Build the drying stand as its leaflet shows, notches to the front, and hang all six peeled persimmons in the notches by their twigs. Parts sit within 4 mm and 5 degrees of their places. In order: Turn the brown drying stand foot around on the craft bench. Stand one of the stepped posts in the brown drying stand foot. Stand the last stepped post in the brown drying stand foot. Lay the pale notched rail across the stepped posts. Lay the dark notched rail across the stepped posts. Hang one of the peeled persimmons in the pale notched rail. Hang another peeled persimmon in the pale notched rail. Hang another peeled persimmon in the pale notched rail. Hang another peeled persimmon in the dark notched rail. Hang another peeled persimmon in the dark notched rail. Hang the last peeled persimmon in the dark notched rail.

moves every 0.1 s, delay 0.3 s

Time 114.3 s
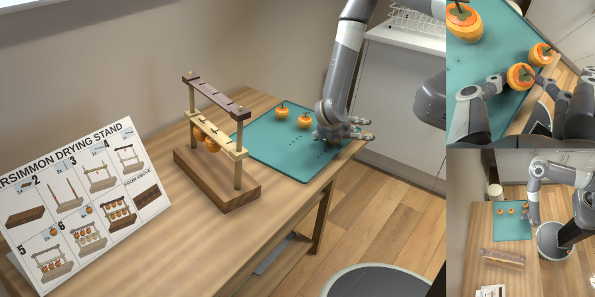C536 R606701542533573560594469486052t500462676i530620661m500536678r470621660e608560533

Rt500509498i500494504m500488497r500491507
Ri500496503r500492506
Ri500497502r500492505
R500498500i500495503r500496502
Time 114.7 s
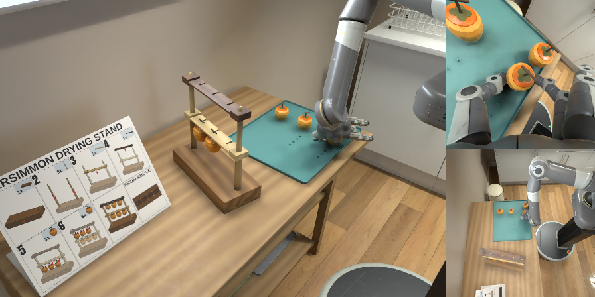C536 R606701542533573560594469486050t500462676i530611668m500535678r470613667e608560533

R500488500i500497502r500497502
R500475500i500497502r500494503
R499462500i500497502e508464497
R497455501500498500500i500498501r500496502e512459496
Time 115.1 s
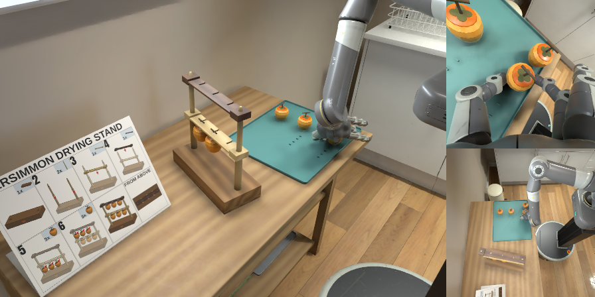C536 R606699542533573560594469486050t500462676i530607671m500535678r470607670e608558533

R492463506500492500500r500496502e511466495
R486478510500486499500e508479497
R483490512501483499500i500498501r500496502e506492500
R481497511501482500500e507497503
